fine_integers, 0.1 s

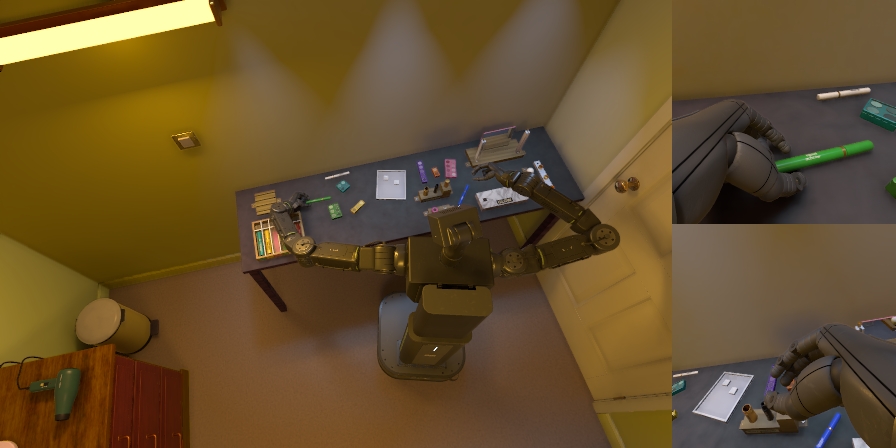R 450 -139 267, 0 82 -58, 100 0 0, 14, tips 13 26 104, 20 52 105, 5 52 106, -9 33 56, -18 33 50. L 469 563 11, 18 -70 -69, -97 -25 0, 14, tips 13 -21 105, 13 -58 106, 6 -36 62, -8 -34 56, -18 -33 50. Base. Camera -444 238 1586, 45 11 -89, 7 -99 -8
44994,-13894,26707,-16493,-16449,-8545,1350,1292,2619,10445,1986,5223,10515,531,5236,10577,-851,3339,5551,-1826,3326,4982,46875,56340,1126,19860,-15463,8461,1378,1314,-2084,10465,1315,-5803,10562,560,-3641,6230,-808,-3385,5579,-1825,-3322,5012,0,0,0

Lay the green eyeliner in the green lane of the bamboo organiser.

45014,-13872,26700,-16489,-16446,-8553,1396,1290,2629,10444,1982,5247,10530,529,5243,10576,-854,3331,5551,-1811,3327,4986,46891,56316,1043,19861,-15464,8455,936,1232,-2593,10464,1315,-5203,10562,559,-3646,6244,-816,-3387,5506,-1789,-3323,4952,-3,1,-2
